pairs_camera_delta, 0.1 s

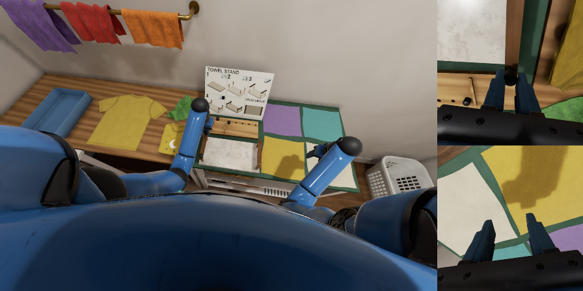R 489 62 744, 8 26 96, -92 -36 17, 50. L -73 -82 823, 2 38 92, -96 -25 13, 20. Base. Head 8 64. Camera 824, 0 -44 -90

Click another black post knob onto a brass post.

R: position x=+0 y=+0 z=+0 | L: position x=+0 y=+3 z=+6 rotation rx=+0.4 ry=+0.0 rz=+0.0 grip=-20 | base forward=+0 left=+0 turn_left=+0.0
